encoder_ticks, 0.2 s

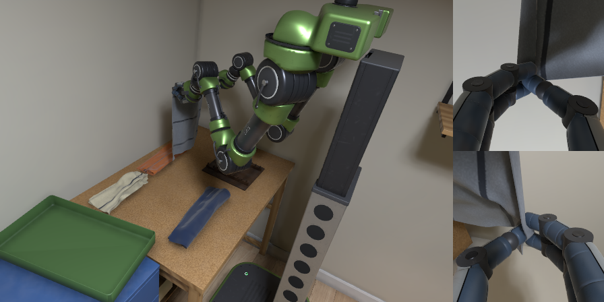R joints 7 11 129 1 -112 -2, 620 -277 430, 93 -7 -37, 37 -3 93, 0, tips 0 -5 145, 12 2 147, -12 2 146. L joints -29 20 118 -5 -111 8, 622 -37 436, 88 -28 -39, -37 12 -92, 0, tips 0 2 144, 12 0 145, -12 -2 147. Torso joints 759. Base. Camera -141 962 939, 37 -77 -52, -86 -50 13
2124,2177,3515,2064,774,2029,0,0,-5,145,12,2,147,-12,2,146,1723,2271,3392,1990,789,2135,0,0,2,144,12,0,145,-12,-2,147,759,0,0,2048

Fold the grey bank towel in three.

2122,2176,3514,2066,775,2027,0,0,17,132,12,-18,136,-12,-15,137,1729,2267,3396,1991,788,2131,0,0,-18,132,12,16,136,-12,16,136,759,0,0,2048
